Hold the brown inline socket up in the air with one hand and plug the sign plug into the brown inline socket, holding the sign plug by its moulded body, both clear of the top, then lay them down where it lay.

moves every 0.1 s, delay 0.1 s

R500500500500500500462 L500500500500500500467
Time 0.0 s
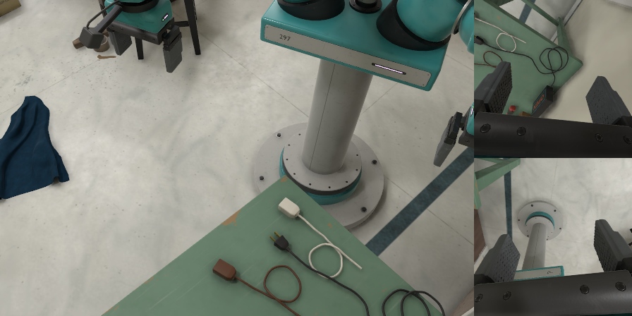C554 R461633401500600500409501541094 L585626340500600500591500459094

R500502497500498500500 L497503500500498500500
R500505493499494500500 L491507500501495500500
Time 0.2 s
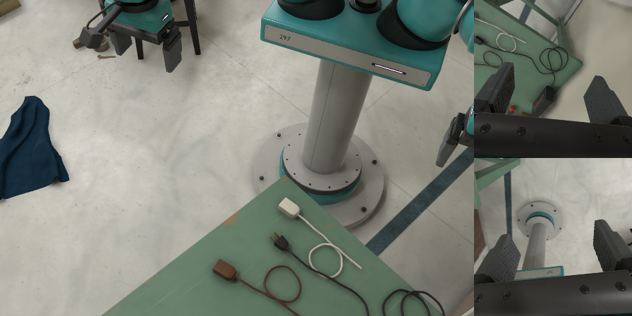C554 R461633400500600500408501540083 L585627340500600500592500460079

R500508487498489499500 L484512499502492500500
R499511483497485499500 L479517499502489500500
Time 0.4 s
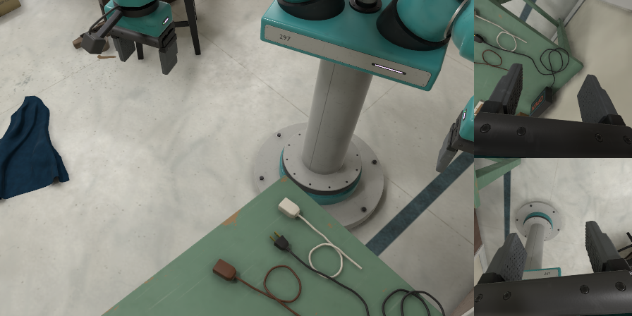C554 R461635398501600498406502533065 L581629340500600501594501465061

R499514479497483499500 L476521499502486501500
R499513480497483499500 L475520500503486501500
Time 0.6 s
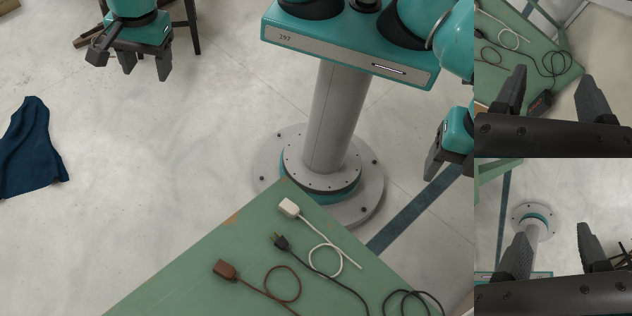C554 R461638393502600496402503520056 L576634340499600503597501475061

R499514479497483499500 L475520499503486501500
R499514479496483499500 L475520499502487500500
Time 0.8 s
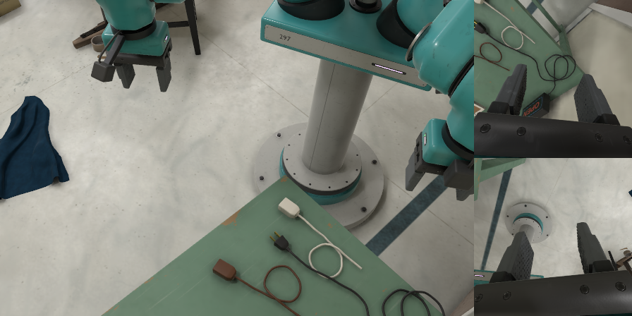C554 R461641389504600494400504507056 L570638340498600505599502486061

R500514480496483499500 L475521499502487500500
R499513480497483499500 L474521500503486501500
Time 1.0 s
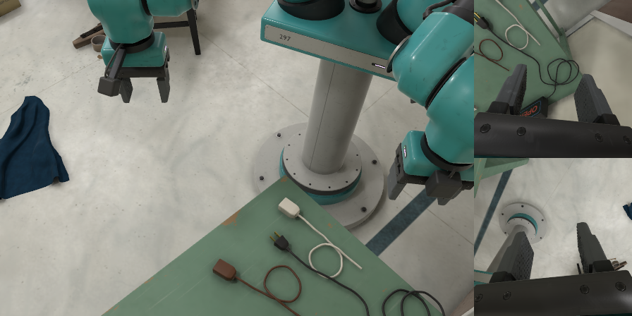C554 R461644384505600492400505494056 L565642339498600506600502495061

R499513479497483499500 L475521500503486501500
R500513479496483499500 L475520499502486501500
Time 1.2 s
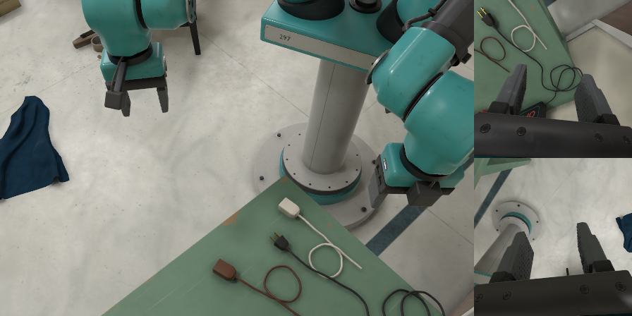C554 R461647380507599491402505481056 L559647339497600509600503506061

R500514480496483499500 L475520499503486501500
R500514480497482499500 L475520499503486500500
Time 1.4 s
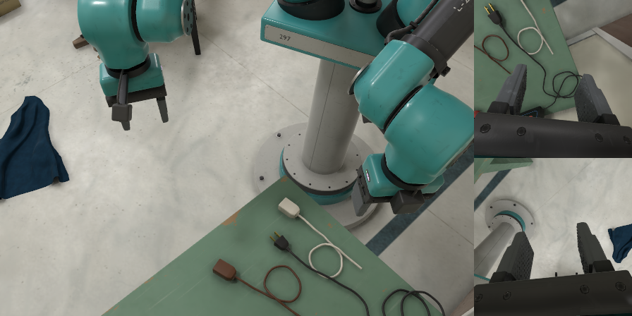C554 R461650375509599489405505468056 L554651339495599510598503517061

R499513479497482499500 L475521499503486500500
R500513479496483499500 L475521499502486501500
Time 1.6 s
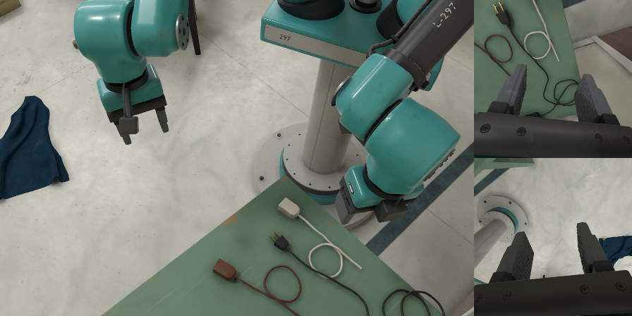C554 R461652371512599488411505455056 L548656339494599512596502528061

R500514480496483499500 L474521499502487501500
R500514480497483499500 L474520500502487501500
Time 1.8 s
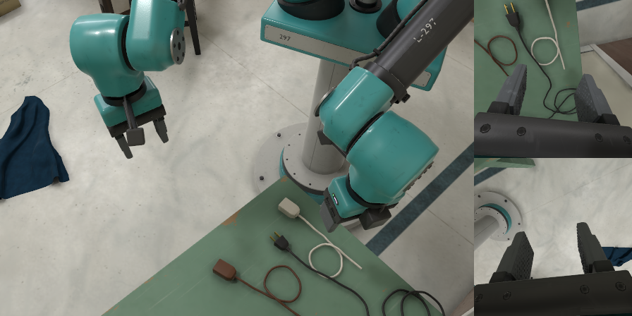C554 R461656366514598487417504444056 L543660338492599513593503537061

R499514479497483499500 L475520499503486501500
R499513480497483499500 L475520499503486501500
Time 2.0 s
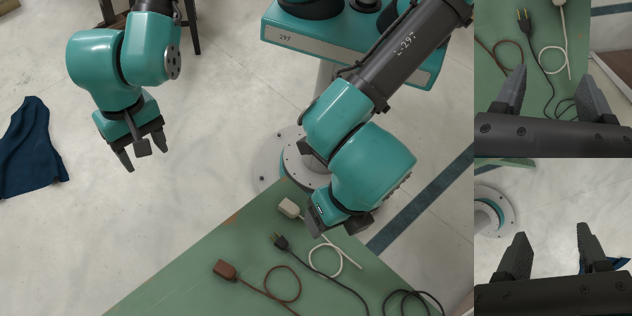C554 R461659362516598487425504434056 L537665338490599514588502547061

R499513480496483499500 L475521499503486500500
R500513480496483499500 L475520499502486500500
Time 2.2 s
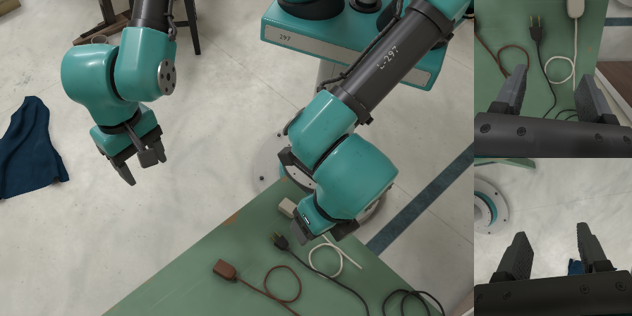C554 R460661357519597486435502424056 L532669338489598515583501556061

R500512483497485499500 L479517499502488501500
R500509488498489499500 L484512499501492501500
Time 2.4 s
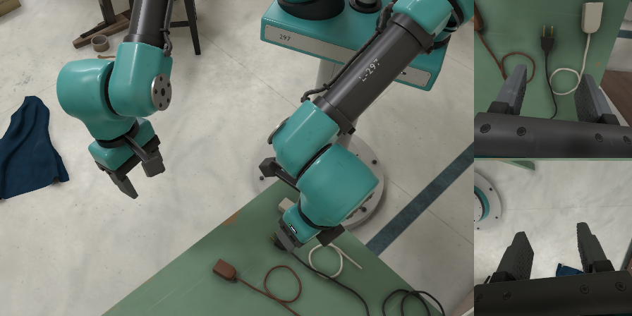C554 R461664353521597487444501417056 L527673338487598516577500564061

R500505493499494499500 L490508499501495500500
hold
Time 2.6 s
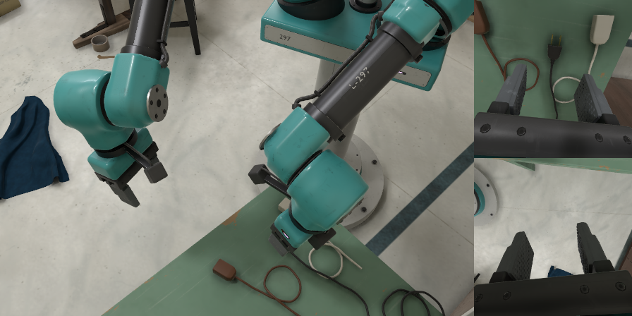C554 R461665352523597487449501414056 L524675338486598516574500567061

hold
hold
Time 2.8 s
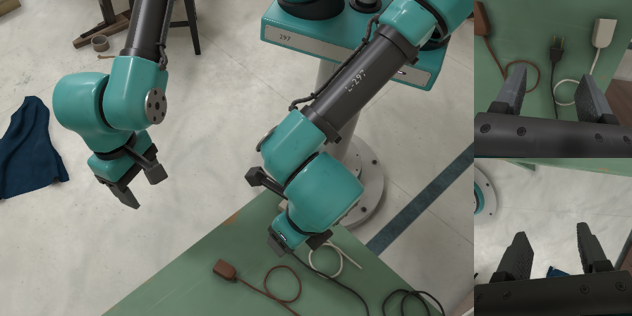C554 R461665352523597487449500414056 L524675338486598516574499567061

L500501500499500500475
L500507501497500498500
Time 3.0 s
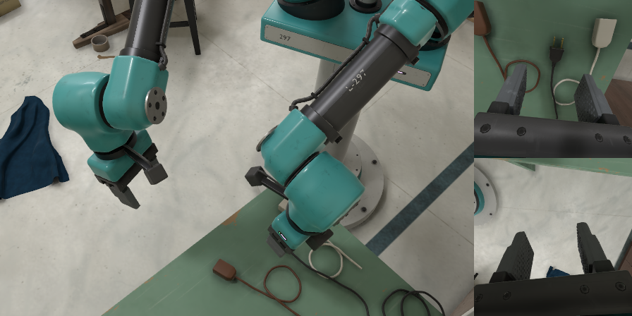C554 R461665352523597487449500414056 L524675338486598515574500567055

L500515502495500496500
L501521503494500494500
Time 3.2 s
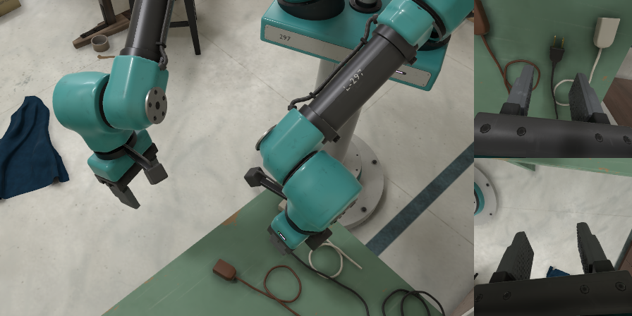C554 R461665352523597487449500414056 L524678338489599512574500567037

L501523503493499493500
L501521502493499494500
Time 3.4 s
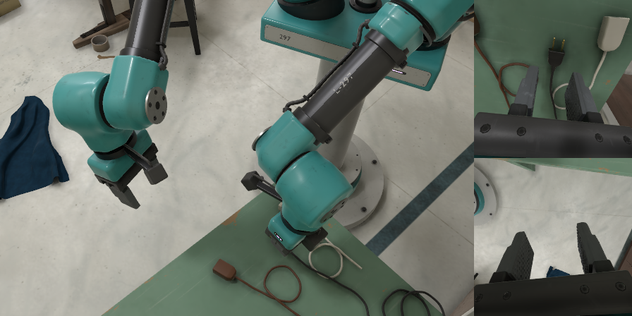C554 R461665352523597487449500414056 L524683338494600507574500568036

L501518502494500495500
L501517501496500497500
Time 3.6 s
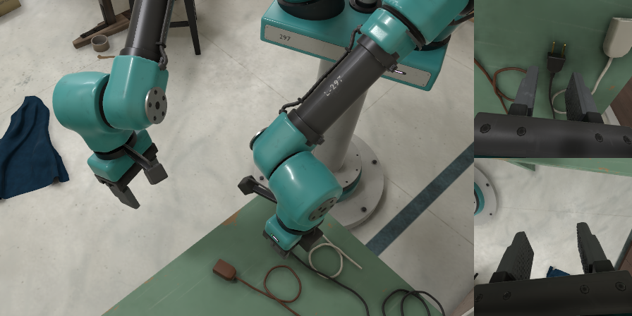C554 R461665352523597487449500414056 L525687339498600502573500568036

L500517500498500498500
L500513500
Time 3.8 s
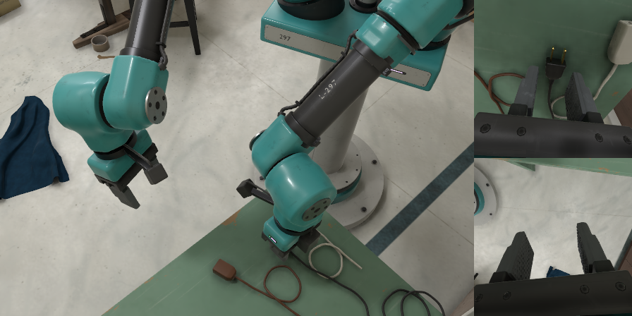C554 R461665352523597487449500414056 L525691339500600501573500568036

L500508500
hold
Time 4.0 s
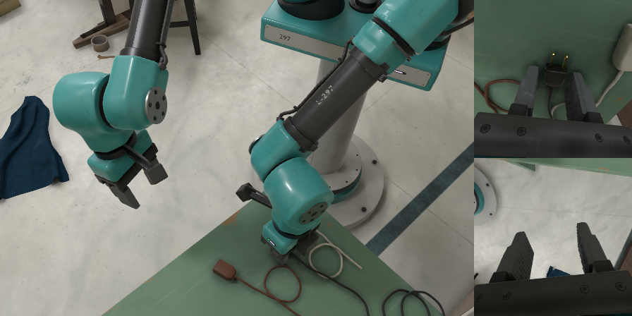C554 R461665352523597487449500414056 L525693339500600500573500568036

hold
hold
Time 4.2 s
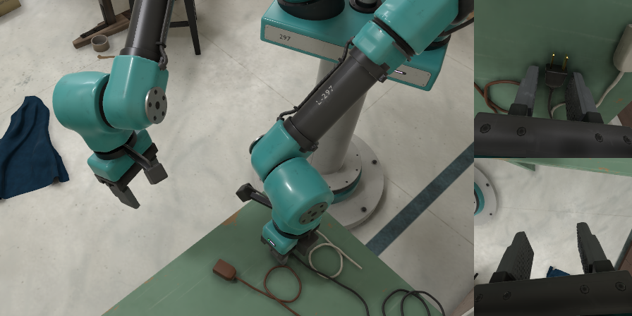C554 R461665352523597487449500414056 L525693339500600500573500568036

L500503500500500500464
hold
hold
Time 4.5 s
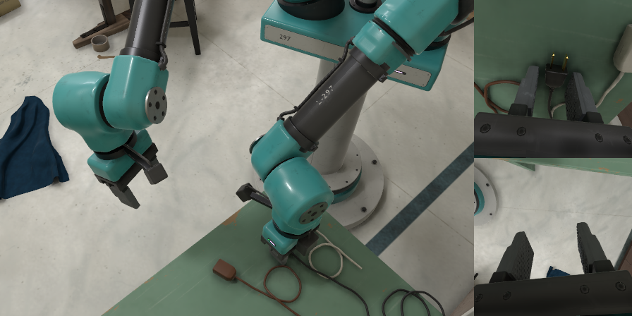C554 R461665352523597487449500414056 L524693339499600499573501568031

hold
hold
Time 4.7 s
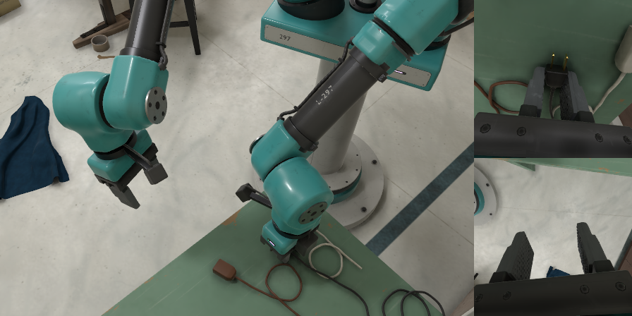C554 R461665352523597487449500414056 L524693339499600499574501568021

hold
L501501501
L501492502503498500500
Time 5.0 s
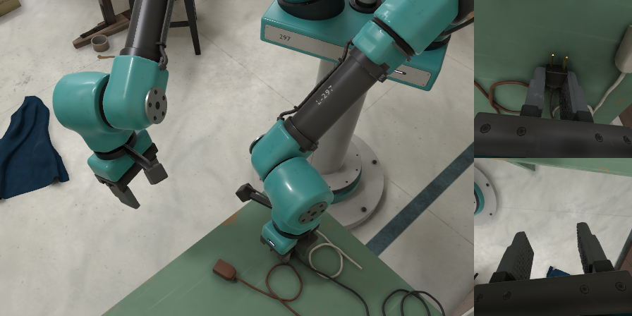C554 R461665352523597487449500414056 L524693339499600499574501568021

R501501499 L501482502506496501500
R506504495 L503473499509494502500
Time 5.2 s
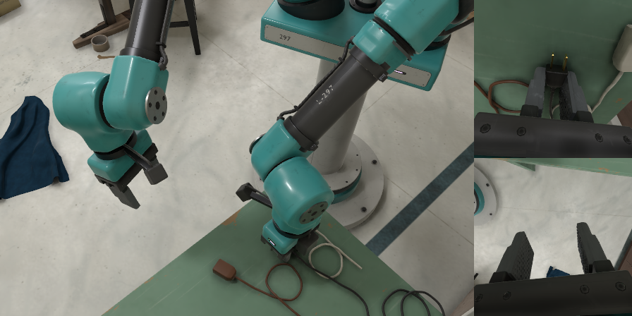C554 R461665352523597487449500414056 L525690339499600502572499569021

R514507490 L506470497511492503500
R523511485 L509476494513491504500
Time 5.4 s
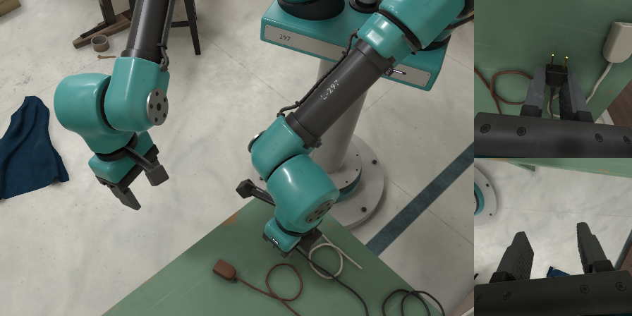C554 R462667350523597487449501414056 L525684339497600509569495573021

R529515481 L511484492514491504500
R531517479 L512489491513491504500
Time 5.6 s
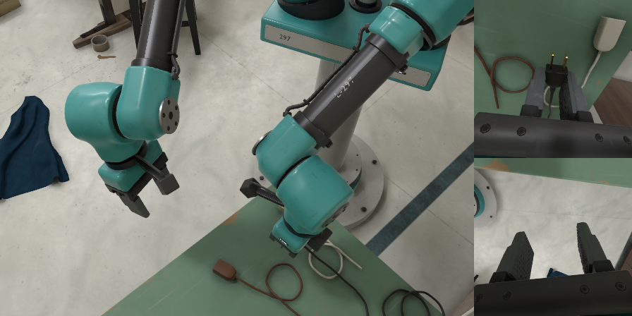C554 R468669347523597487449501414056 L528680337493598518564490576021

R532518478 L513489491513491504500
R532517479 L513489492513491504500
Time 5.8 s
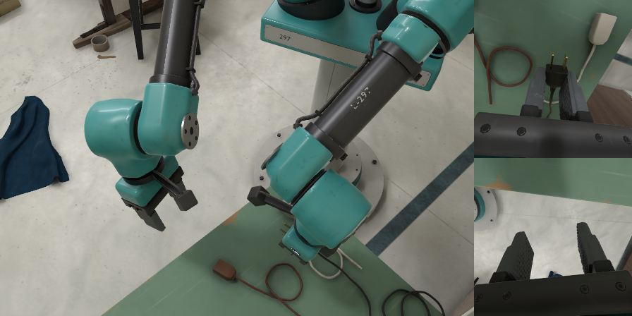C554 R475673342523597487449501414056 L530677336488596527559485580021

R532517479 L513489491513491503500
R532516479 L513488490514490503500
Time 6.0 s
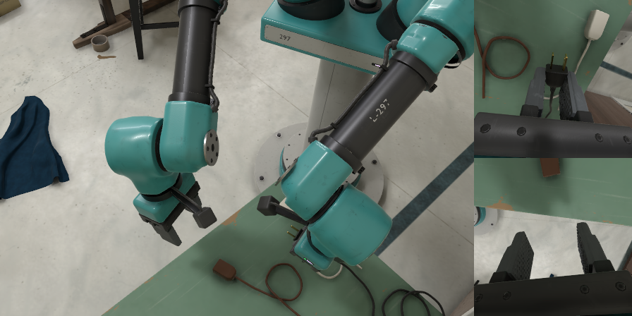C554 R482677338523597487449501414056 L533675334484592535554478581021

R531517479 L513489491514491504500
R525513483 L510492493510493503500
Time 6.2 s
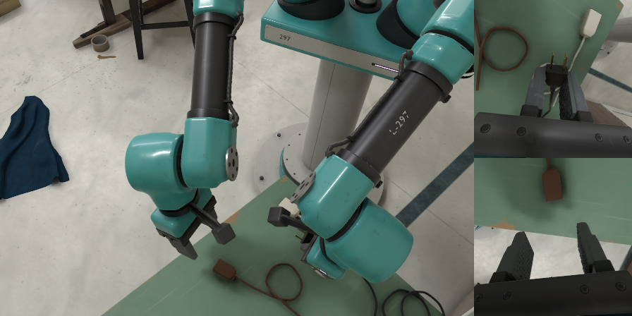C554 R489680333523597487449501414056 L536672332479588543548471583021

R516509489 L506494495507495502500
R507504495 L503497498
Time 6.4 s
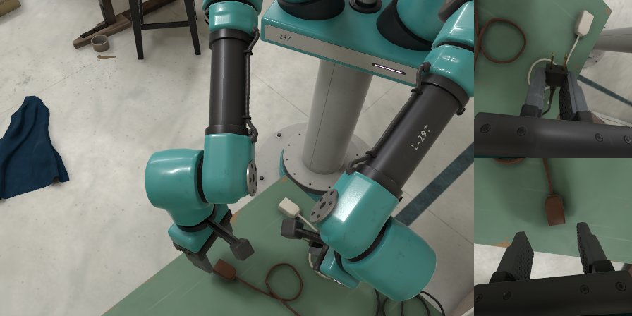C554 R494683330523597487449501414056 L538670330475584548545466583021

R503501498
L500500500500500500500
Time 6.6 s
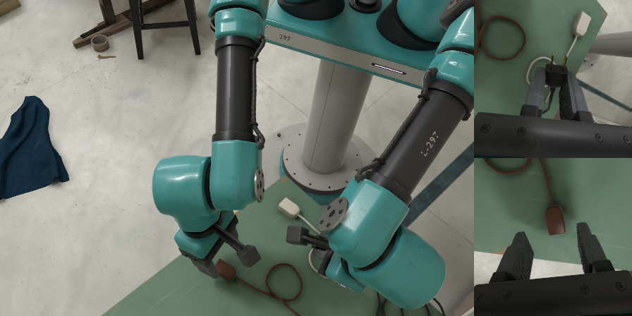C554 R495684329523597487449501414056 L538670330473583549544465583021

L500500500
R501502499500500500483
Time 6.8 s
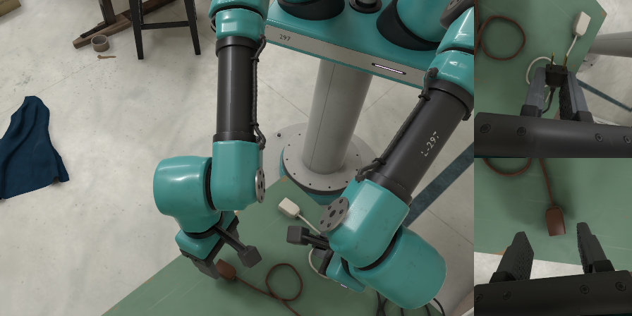C554 R495684329523597487449501414056 L538670330473583549544465583021

R505511495500499500500
R510521491
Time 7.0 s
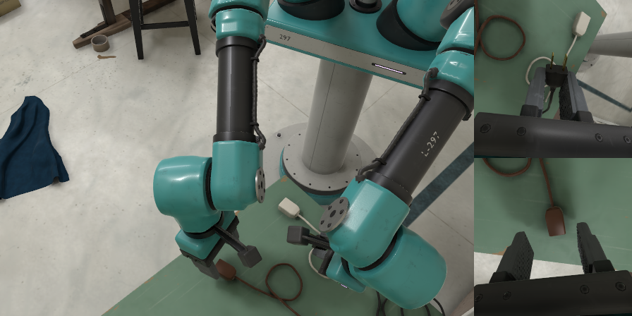C554 R495684328523597487449500414049 L538670330473583549544465583021

R509522492
R505517495
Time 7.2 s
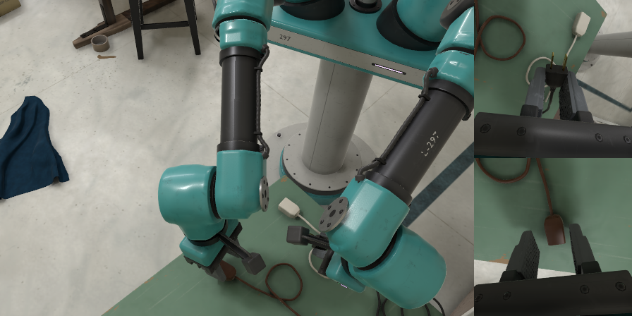C554 R498690326523597488449501414039 L538670330473583549544465583021

R502511498
R502507499
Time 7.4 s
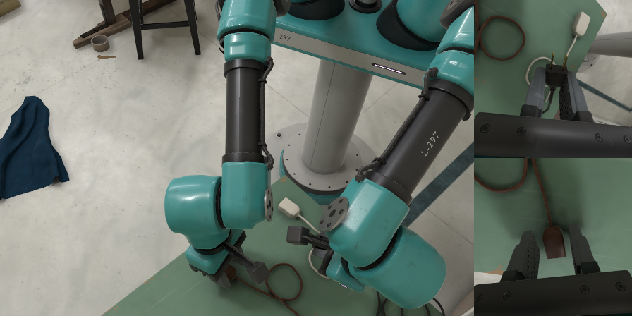C554 R499693326523597487449501414039 L538670330473583549544465583021

hold
hold
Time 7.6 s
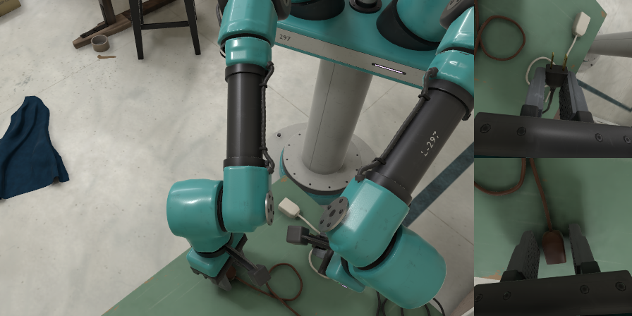C554 R499694325523597487449501414039 L538670330473583549544465583021

R500500500
hold
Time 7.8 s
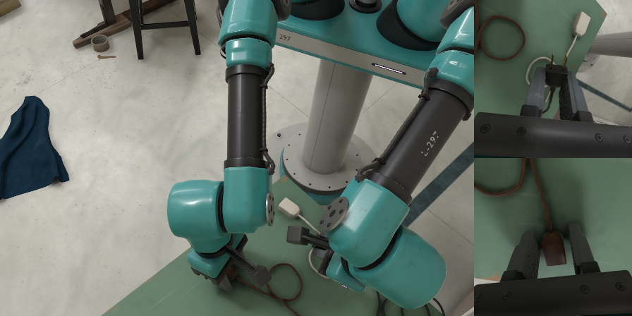C554 R499694325523597487449501414039 L538670330473583549544465583021

R500500500500499500461
hold
hold
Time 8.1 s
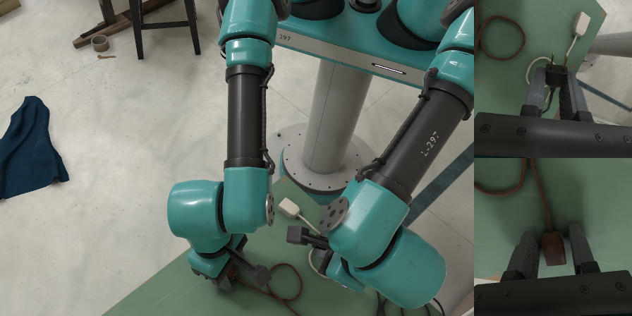C554 R499694325523597487450500413030 L538670330473583549544465583021

hold
hold
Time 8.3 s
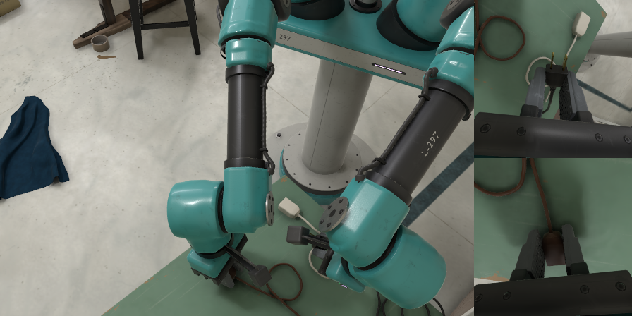C554 R499694325523597487450500413024 L538670330473583549544465583021

hold
R500499500500501500500
R501493500500503497500 L497499501503498501500
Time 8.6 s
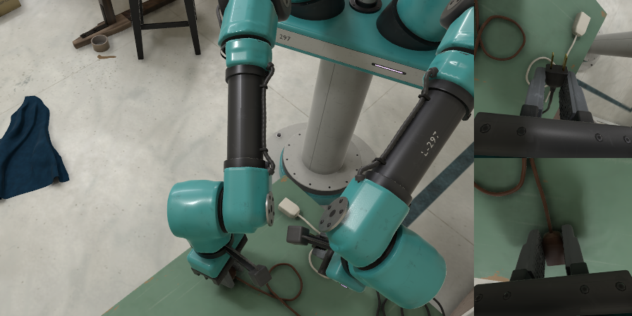C554 R499694325523597487450501413024 L538670330473583549544465583021

R501485500501504493500 L494498503506496502500
R501477500502507489500 L491497505508494503500
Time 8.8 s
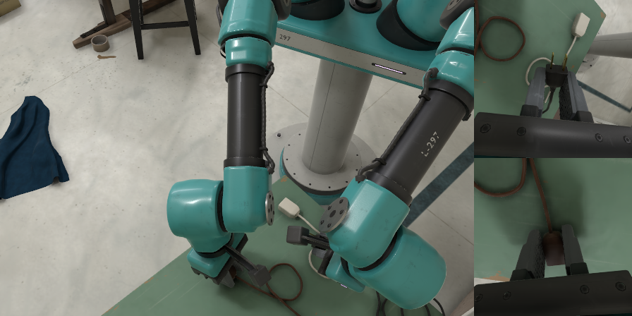C554 R499692325525596487448502415024 L537670330472581551543463582021

R502473500502509486500 L489496507510492503500
R501475500502510484500 L487496507512491504500
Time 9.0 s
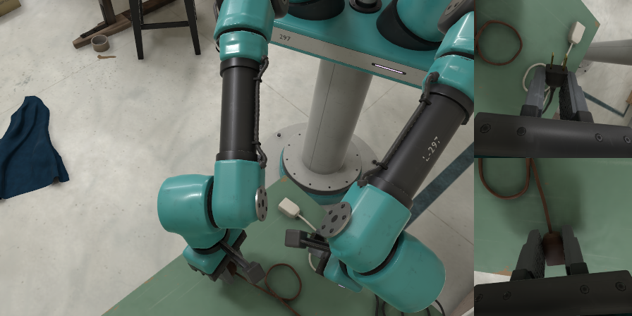C554 R499686325533593487443509418024 L535669332467577555539458582021

R500482500503509484500 L487496506512492504500
R499485500503509484500 L487496507512492504500
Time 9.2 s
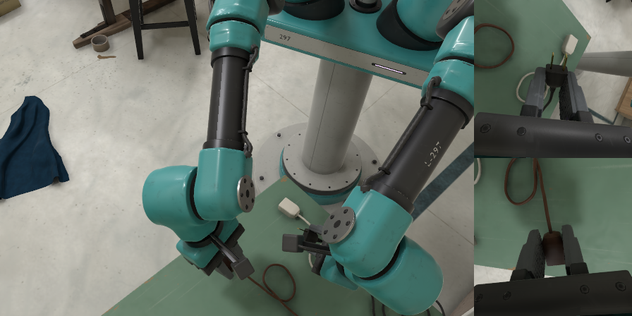C554 R500681325543589485439517423024 L532668333461571559535452580021

R499487500503510483500 L487495507512491504500
R498488500502510483500 L487495507512491504500
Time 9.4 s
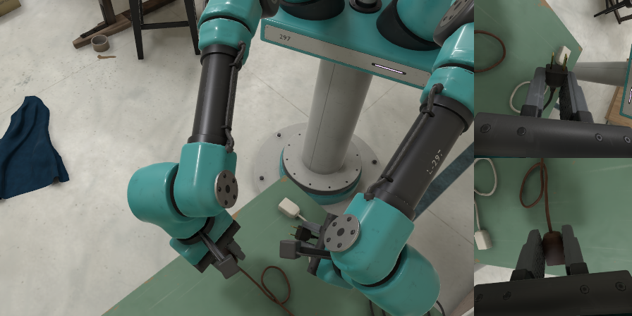C554 R499678325552584484436526428024 L529667335456564563532446578021

R498489500502510484500 L488495506511491504500
R498487500503510484500 L487495506512491504500
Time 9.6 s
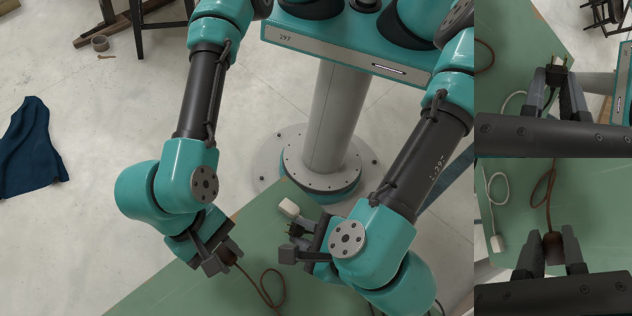C554 R499676325561577481434535433024 L527666336450557565528440575021

R498487500503510484500 L487495506512491504500
R497487499502510484500 L487495506512492504500
